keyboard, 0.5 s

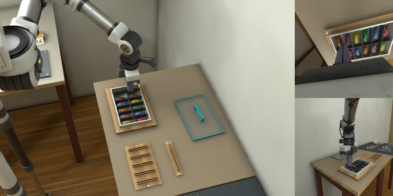R -62 1023 932, -3 100 -1, 26 0 -97, 1. Base. Camera 1071, 0 76 65, 100 0 0

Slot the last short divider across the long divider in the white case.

> a1 f12 l2 x1
